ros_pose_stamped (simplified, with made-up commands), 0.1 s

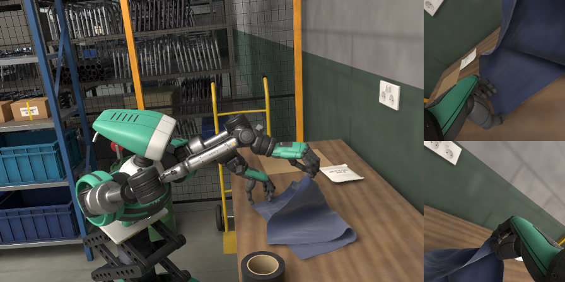R 765 137 189, 39 29 -87, 82 31 47, 0, tips 16 47 121, 20 60 126, 4 57 124, -12 52 122, -27 54 109. L 561 167 26, 1 3 -100, -61 -79 -3, 49, tips 15 -15 124, 21 -79 125, 4 -79 125, -12 -79 122, -28 -81 109. Camera 1200 -800 642, -62 72 -31, 77 63 -10
right_pose: {position: {x: 0.7654, y: 0.1371, z: 0.1894}, orientation: {x: 0.536, y: 0.806, z: 0.238, w: 0.084}}
right_gripper: {position: 0.0000}
right_thumb: {thumb_x: 0.0156, thumb_y: 0.0465, thumb_z: 0.1211}
right_index: {index_x: 0.0198, index_y: 0.0597, index_z: 0.1261}
right_middle: {middle_x: 0.0042, middle_y: 0.0568, middle_z: 0.1244}
right_ring: {ring_x: -0.0124, ring_y: 0.0522, ring_z: 0.1219}
right_little: {little_x: -0.0271, little_y: 0.0541, little_z: 0.1092}
left_pose: {position: {x: 0.5606, y: 0.1673, z: 0.0261}, orientation: {x: -0.946, y: 0.324, z: 0.000, w: 0.014}}
left_gripper: {position: 0.0490}
left_thumb: {thumb_x: 0.0146, thumb_y: -0.0147, thumb_z: 0.1242}
left_index: {index_x: 0.0214, index_y: -0.0786, index_z: 0.1252}
left_middle: {middle_x: 0.0037, middle_y: -0.0788, middle_z: 0.1252}
left_ring: {ring_x: -0.0124, ring_y: -0.0790, ring_z: 0.1216}
left_little: {little_x: -0.0278, little_y: -0.0812, little_z: 0.1091}

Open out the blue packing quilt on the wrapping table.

right_pose: {position: {x: 0.7654, y: 0.1370, z: 0.1895}, orientation: {x: 0.536, y: 0.806, z: 0.238, w: 0.084}}
right_thumb: {thumb_x: 0.0182, thumb_y: 0.0638, thumb_z: 0.1127}
right_index: {index_x: 0.0196, index_y: 0.0418, index_z: 0.1190}
right_middle: {middle_x: 0.0042, middle_y: 0.0512, middle_z: 0.1215}
right_ring: {ring_x: -0.0123, ring_y: 0.0526, ring_z: 0.1219}
right_little: {little_x: -0.0270, little_y: 0.0540, little_z: 0.1093}
left_pose: {position: {x: 0.5591, y: 0.1633, z: 0.0253}, orientation: {x: -0.949, y: 0.314, z: 0.003, w: 0.003}}
left_gripper: {position: 0.0492}
left_thumb: {thumb_x: 0.0147, thumb_y: -0.0143, thumb_z: 0.1239}
left_index: {index_x: 0.0214, index_y: -0.0786, index_z: 0.1260}
left_middle: {middle_x: 0.0037, middle_y: -0.0792, middle_z: 0.1255}
left_ring: {ring_x: -0.0124, ring_y: -0.0792, ring_z: 0.1218}
left_little: {little_x: -0.0278, little_y: -0.0817, little_z: 0.1090}
